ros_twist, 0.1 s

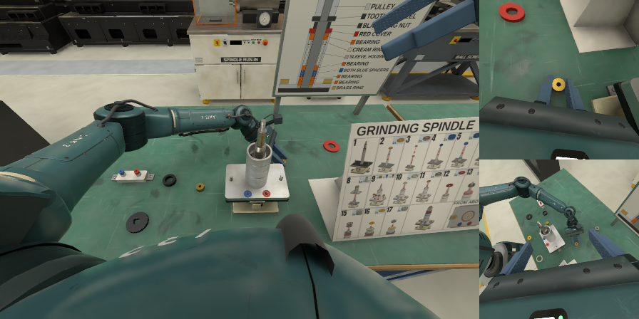R 461 -107 414, 6 74 -67, 100 -9 -2, 110. L 529 -16 19, -5 -74 -67, -100 6 0, 24. Base. Head 15 50. Camera 104 20 503, 62 17 -77, 26 -97 0

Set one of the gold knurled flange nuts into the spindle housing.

right_twist: {linear: {x: 0.000, y: 0.000, z: 0.000}, angular: {x: 0.00, y: 0.00, z: 0.00}}
right_gripper: {position: 0.110}
left_twist: {linear: {x: -0.003, y: 0.010, z: 0.170}, angular: {x: 0.00, y: 0.00, z: 0.00}}
left_gripper: {position: 0.019}
cmd_vel: {linear: {x: 0.000, y: 0.000}, angular: {z: 0.00}}
head: {pan: 0.00, tilt: 0.00}
